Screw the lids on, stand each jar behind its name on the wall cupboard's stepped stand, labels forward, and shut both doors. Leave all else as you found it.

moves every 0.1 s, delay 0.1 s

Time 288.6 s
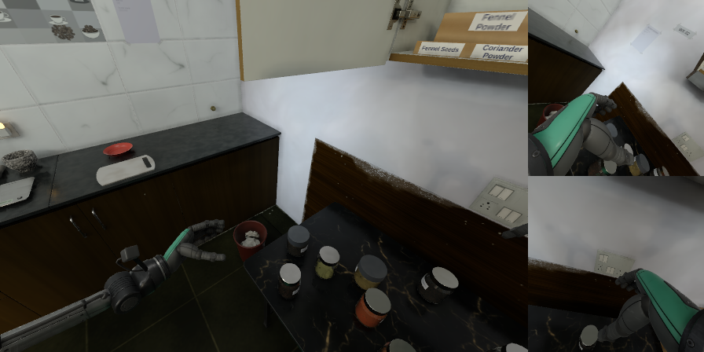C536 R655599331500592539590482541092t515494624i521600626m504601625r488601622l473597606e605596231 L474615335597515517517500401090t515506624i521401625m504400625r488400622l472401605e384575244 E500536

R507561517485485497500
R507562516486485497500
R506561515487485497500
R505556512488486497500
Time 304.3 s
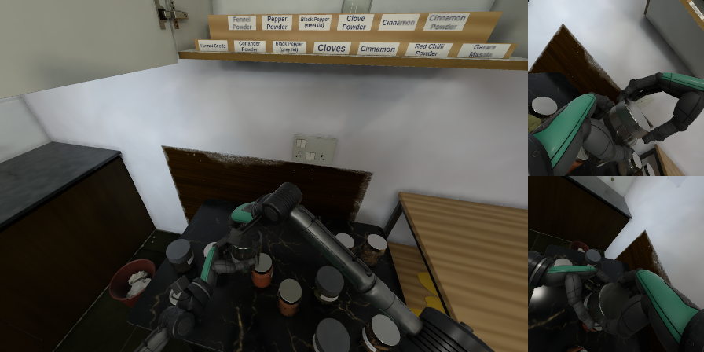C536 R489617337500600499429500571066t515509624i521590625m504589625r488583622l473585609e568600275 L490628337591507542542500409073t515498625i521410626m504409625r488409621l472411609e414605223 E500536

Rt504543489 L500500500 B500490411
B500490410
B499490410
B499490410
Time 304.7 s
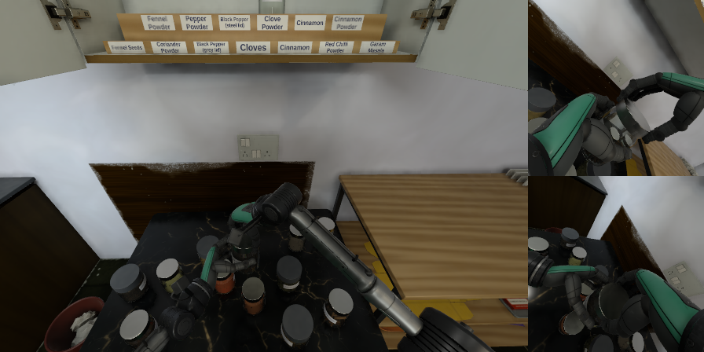C536 R489617337500600499429500571066t515509625i521590625m504589625r488583622l473585609e568599275 L490628337591507542542500409073t515498625i521410626m504409625r488409621l472411609e414605223 E500536

B499490411
B499490413
B499490415
B500491417
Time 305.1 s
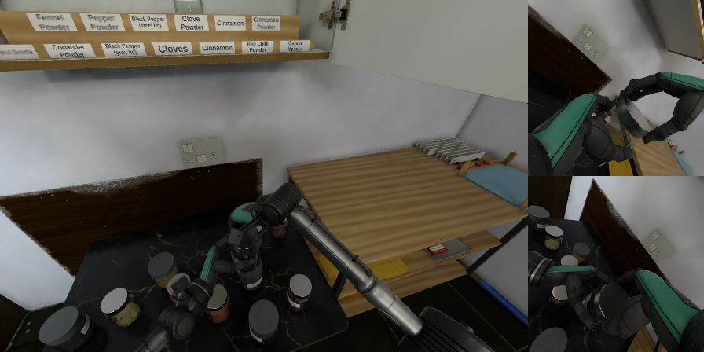C536 R489617337500600499429500571066t515509625i521590625m504589625r488583622l473585609e568600275 L490628337591507542542500409073t515498625i521410626m504409625r488409621l472411609e414605223 E500536

B500491419
B499491423
B499492426
B500493430
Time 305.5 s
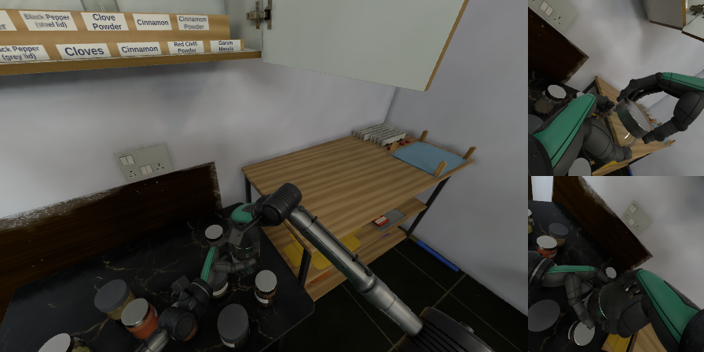C536 R489617337500600499429500571066t515509625i521590625m504589625r488583622l473585609e568599275 L490628337591507542542500409073t515498625i521410626m504409625r488409621l472411609e414605224 E500536

B500493433
B500493438
B500493443
Lt500453491m501514499r500508500 B500494448
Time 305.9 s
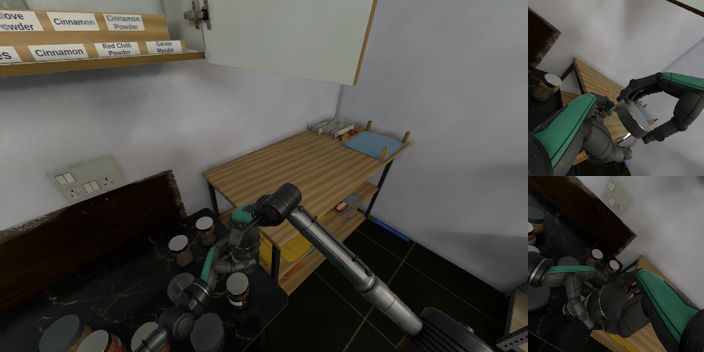C536 R489617337500600499429500571066t515509625i521590625m504589625r488583622l473585609e568600274 L490628337591507542542500409073t515498625i521410626m504409625r488409621l472411609e414605224 E500536

B499494453
B499495458
B500496464
B500497470
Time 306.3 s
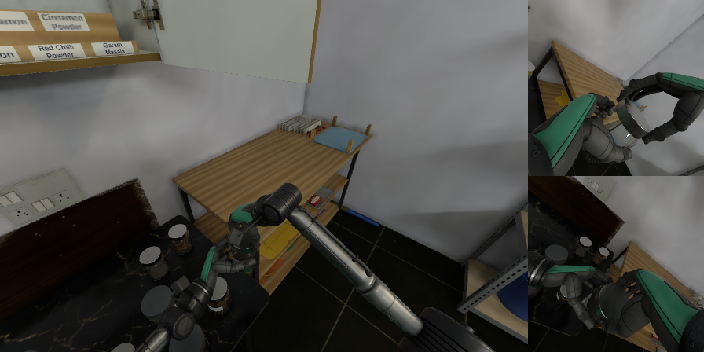C536 R489617337499600499429500571066t515509625i521590625m504589625r488583622l473585609e569600274 L490628337591507542542500409073t515498625i521410626m504409625r487409621l472411609e414605225 E500536

B500498476
B500498482
B500499489
B500499495
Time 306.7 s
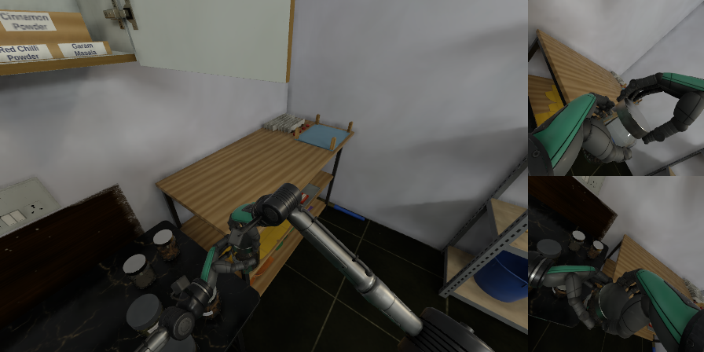C536 R489617337500600499429500571066t515509625i521590625m504589625r488583622l473585609e569600273 L490628337591507542542500409073t515498625i521410626m504409625r487409621l472411609e414605226 E500536

hold
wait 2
R500499500t502527496i499481499m501491499
Rt500505500i500497500m500498500
Rt500499500i500501500m500501500r500501500l500501500
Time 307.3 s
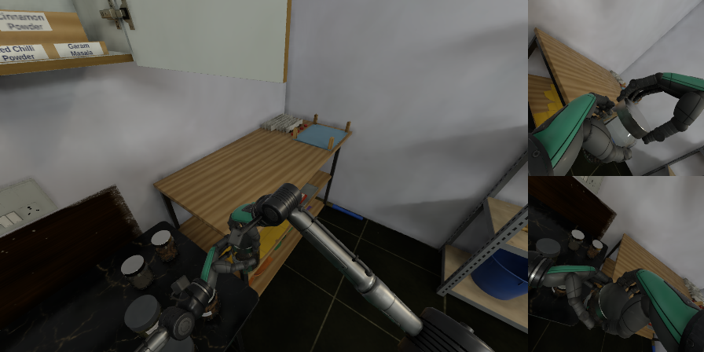C536 R489617337500600499429500571066t515509625i521590625m504590625r488583622l473585609e570600273 L490628337591507542542500409073t515498625i521410626m504409625r487409621l472411609e415605226 E500536

Rt500499500i500501500m500501500r500502500l500502500
Rt500499500i500501500m500502500r500503500l500503500
Rt500498500i500502500m500502500r500503500l500503500
Rt500492499i500507500m500507500r500508500l500508498
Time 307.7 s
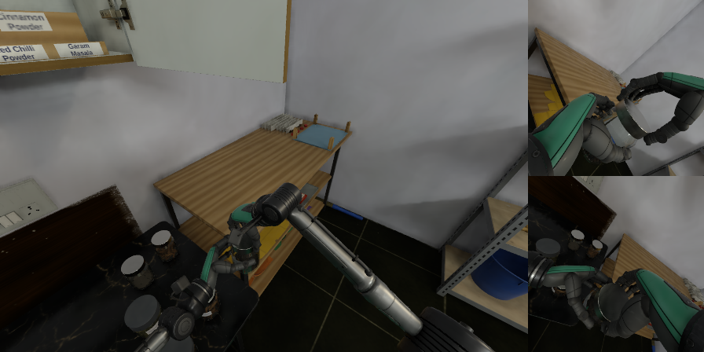C536 R489617337500600499429500571072t515506624i521593625m504592625r488585622l473587609e569599273 L490628337590507542542500409073t514498624i521410626m504409625r487409621l472411609e414605226 E500536

Rt500487499i500509500m500511500r500513500l500510496 Lt503453491
Rt500489500i500506500m500510500r500512500l499509496
Rt500495500i500503500m500504500l500504498
Ri500500501m500499499l500502499
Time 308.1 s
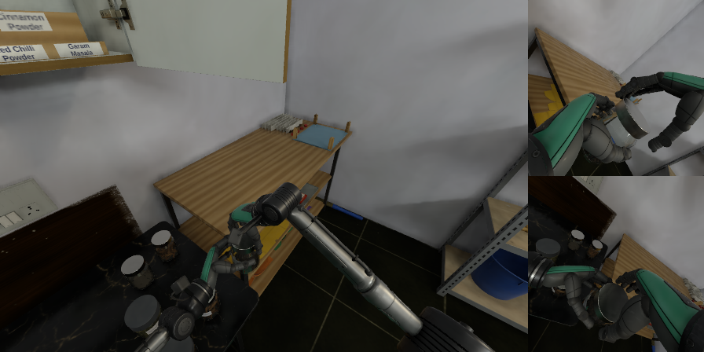C536 R489617337500600499429500571094t515494624i521602625m504603626r488598622l473598605e569599273 L490628337590507542542500409073t514498624i521410626m504409625r487409621l472411609e414605226 E500536

Rt500501500i500498500m500496499l500501500
Ri500496500m500497500
R500499499l500499501
R500496499i500499500l500499500
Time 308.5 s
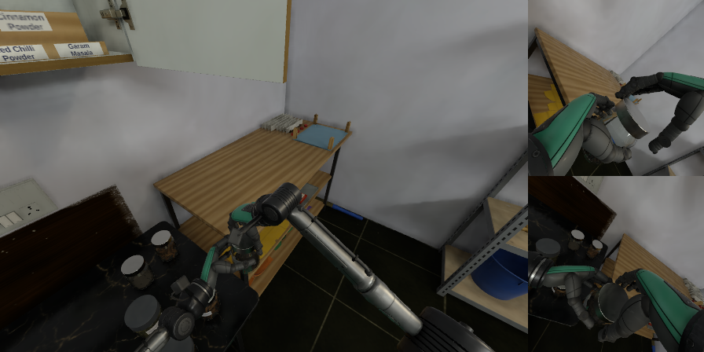C536 R489617337500600499429500571092t515494624i521600625m504600625r488600622l472600604e569599273 L490628337590507542542500409073t514498624i521410626m504409625r487409621l472411609e415605226 E500536

R500491500
R502483500501502502500
R505475498503505505500l500499501 L499498500
R509471497505509508500 L495494500501499500500
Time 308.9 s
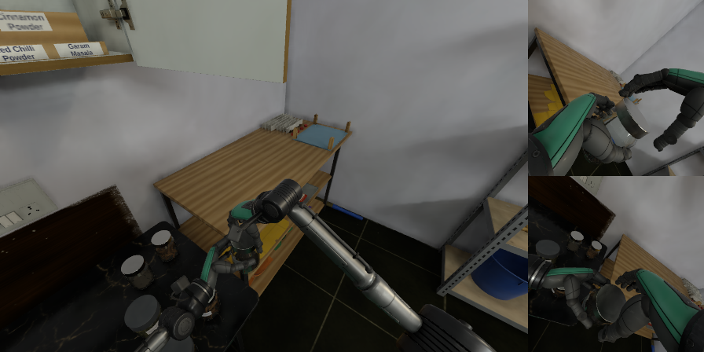C536 R490613337499600500430499571091t515494624i521599625m504600625r488600622l472599605e569599274 L490628337590507542542500409073t514498624i521410626m504409625r487409621l472411609e415605226 E500536

R514473496508514513500l500500501 L488487500502497500500
R518479495510517519500l500501500 L479478501503495500500
R522490494511519524500 L469467502504493500500
R524499494510519527500 L459458504505491500500
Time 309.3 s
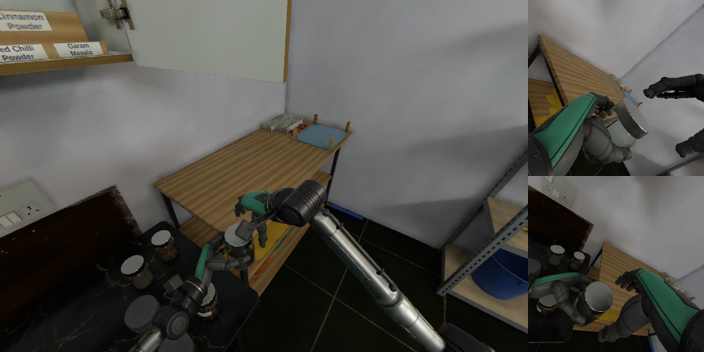C536 R494603336482598512446480582091t515494624i521599625m504600625r488600622l472598605e575603266 L485623338589506546546502411073t514498624i521410626m504409625r487409621l472411609e414604223 E500536

R526508495508517530500 L452453504506489500500
R527514496505514533500 L449450504506488500500
R529520497502510534500 L448449504506488500500
R531522497499507535500 L447449503507487499500
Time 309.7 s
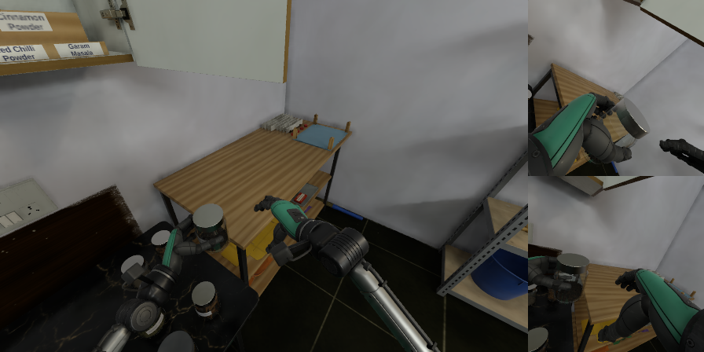C536 R503604335449580530481455587091t515494624i521599625m504600625r488600622l472599605e583608238 L466605340581502558558508419073t514498624i521410626m504409625r487409621l472411609e417603213 E500536

R533522499494505535500 L447449502507487499500
R534519500490503535500 L447449501506487500500
R534516501485500533500 L448449500506487500500
R533513503482499530500 L448449499506486500500
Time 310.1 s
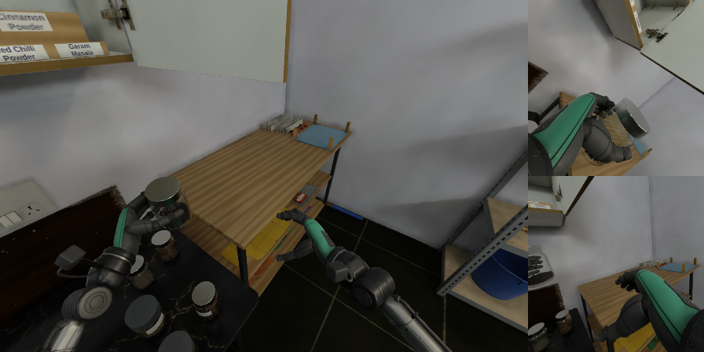C536 R515611334418549531510459591091t515494624i521599625m504600625r488600622l472599605e597601226 L443584342570497572571515432073t514498624i521410626m504409625r487409621l472411609e425605208 E500536

R533510504480499526500 L448449498506486499500
R530508504482499521500 L448449496506486499500e514510524
R523504502486499514500 L448449494506485499500e499506525
R512502499490498509500 L448448491505485499500e488503525
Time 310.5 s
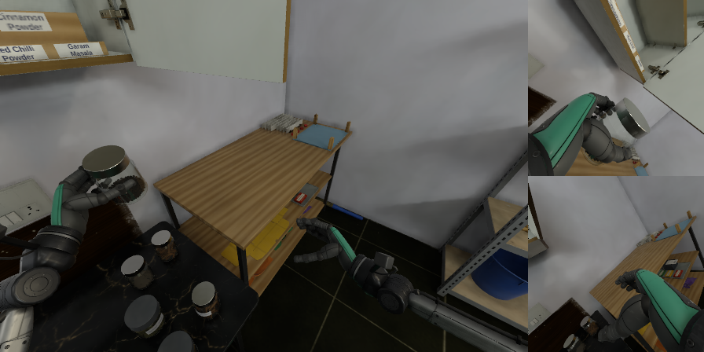C536 R526614335405524521519487597091t515494624i521599625m504600625r488600622l472599605e619578242 L423565341556491582582519446073t514498624i521410626m504409625r487409621l472411609e434609215 E500536

R504500498 L448447489505485499500t504453491r500508501e481500526
R501500499 L450446487505485498500e482499531
R500500500500500500500 L452446485504484498500e487500539
L454446482503484497500e491499548
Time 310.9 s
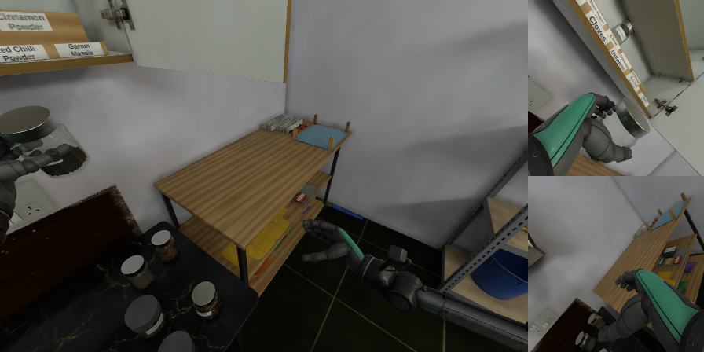C536 R531615335403515517518500598091t515494624i521599625m504600625r488600622l472599605e622573246 L398542338536484592592521468073t515498624i521409626m504409625r487409622l472411609e428610226 E500536

L455446479502483497500t502453491r500506500l501500500e488494552
L457445476502483497500
L458445473502484496500
L458446470501484496500
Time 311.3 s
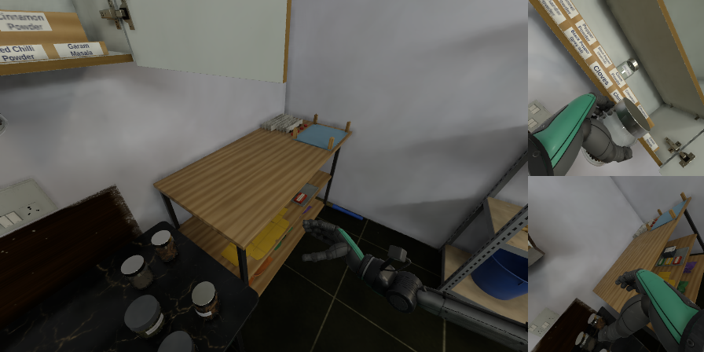C536 R531615335403515518518500598091t515494624i521599625m504600625r488600622l472599605e622573245 L378520329513481597598518490073t516498624i521409626m504409625r487409622l473411609e422607244 E500536

L459447467501484495500
L460448465501484495500e456461525
L460449464500484495500e454456517
L459450465500485495500t501453491r501507500l499500500e455452510
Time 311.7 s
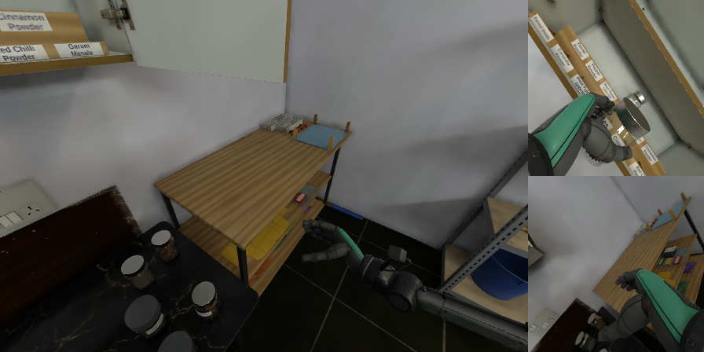C536 R531615335403515518518500598091t515494624i521599625m504600625r488600622l472599605e622573245 L360499316490479597599511513073t516498624i521409626m504409625r487409622l473411609e406594259 E500536

L457452468500487494500e459450504
L455457475499488495500e464451497
L453464485499490496500e472457494
L453474497499492497500e479466492
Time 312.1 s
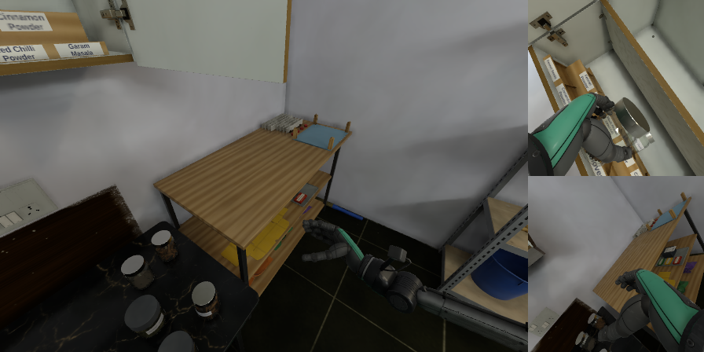C536 R531615335403515518518500598091t515494624i521599625m504600625r488600622l472599605e622573245 L341480303470482594595504531073t515497624i521409626m504409625r487409622l472411609e389574261 E500536

L454483511500495498500e486474494
L457491521500497499500e490480495
L462496526
L469499524500500500500
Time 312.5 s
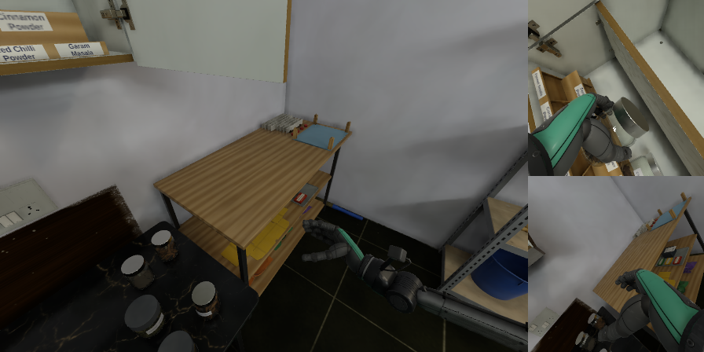C536 R531615335403515518518500598091t515494624i521599625m504600625r488600622l472599605e622573245 L322472306462484591592501539073t515497624i521409626m504409625r487409622l472411609e382562258 E500536

L478500519
L488499512
L496499507
hold
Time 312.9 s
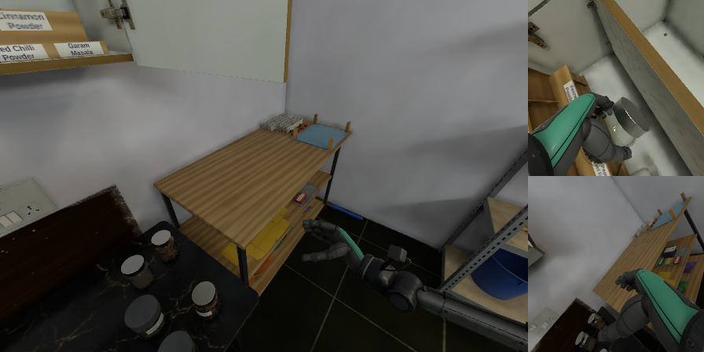C536 R531615335403515518518500598091t515494624i521599625m504600625r488600622l472599605e622573245 L311471313462484591592500539073t515497624i521409626m504409625r487409622l472411609e380557258 E500536

hold
hold
hold
hold
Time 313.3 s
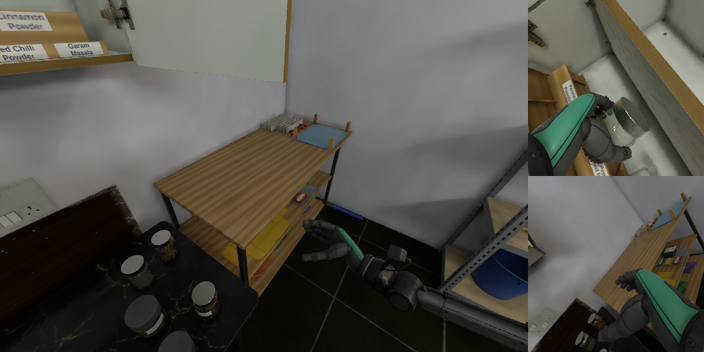C536 R531615335403515518518500598091t515494624i521599625m504600625r488600622l472599605e622573245 L311471314462484591592500539073t515497624i521409626m504409625r487409622l472411609e380557258 E500536

L502499500
hold
L502499500
hold
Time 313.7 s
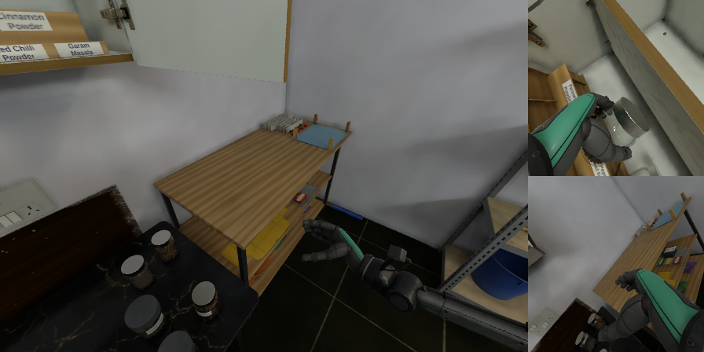C536 R531615335403515518518500598091t515494624i521599625m504600625r488600622l472599605e622573245 L311471314462484591592501539073t515497624i521409626m504409625r487409622l472411609e380557258 E500536

hold
L497500505499500501500
L494500512498501501500
L489500521497502501500l501501500
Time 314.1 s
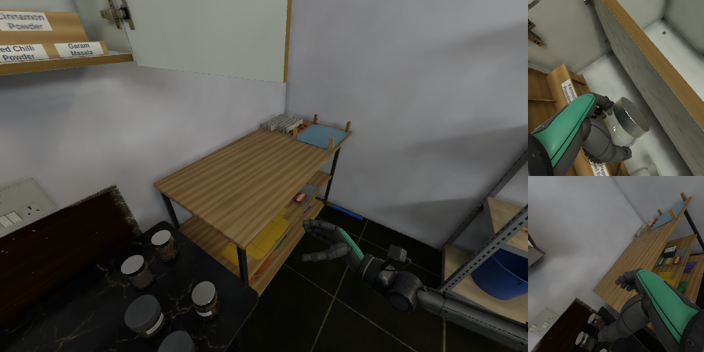C536 R531615335403515518518500598091t515494624i521599625m504600625r488600622l472599605e622573245 L311472316462485591592502539073t515497624i521409626m504409625r487409622l472411609e380557258 E500536

L486500529497502501500
L484500534
L484500537
L484500537500500500500
